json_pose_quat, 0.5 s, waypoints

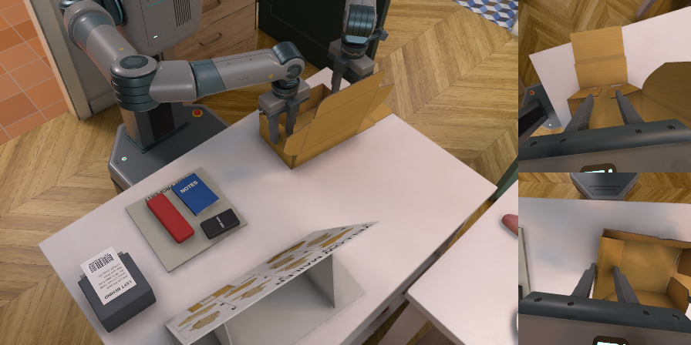R 634 -25 61, 1 2 -100, 16 99 2, 40. L 670 182 89, 1 0 -100, 99 -16 1, 53. Base. Camera 1187 -676 1021, -42 43 -80, 69 72 3
{"right": {"position": [0.634, -0.025, 0.061], "rotation": [0.002, 0.081, 0.997, 0.011], "gripper": 0.040}, "left": {"position": [0.670, 0.182, 0.089], "rotation": [0.005, 0.761, 0.649, 0.002], "gripper": 0.053}, "base": [0.000, 0.000, 0.000]}

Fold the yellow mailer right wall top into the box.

{"right": {"position": [0.633, -0.038, 0.047], "rotation": [-0.001, 0.082, 0.997, 0.000], "gripper": 0.023}, "left": {"position": [0.669, 0.185, 0.075], "rotation": [0.000, 0.761, 0.649, 0.001], "gripper": 0.055}, "base": [0.000, 0.000, 0.001]}
